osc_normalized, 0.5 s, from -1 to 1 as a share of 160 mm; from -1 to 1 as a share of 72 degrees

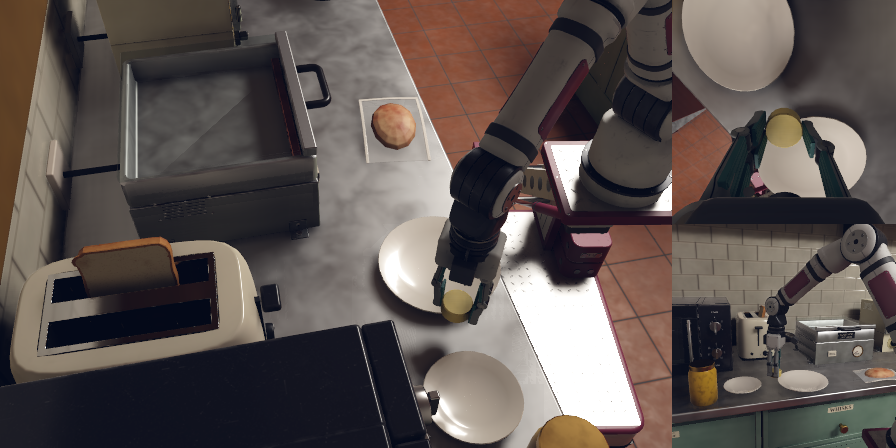R 554 -374 70, 2 0 -100, -37 -93 0, 45. Camera 1100 -552 881, -65 0 -76, 0 100 -1

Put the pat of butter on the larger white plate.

[-0.590, -0.058, -0.099, -0.002, -0.001, 0.142, 0.27]
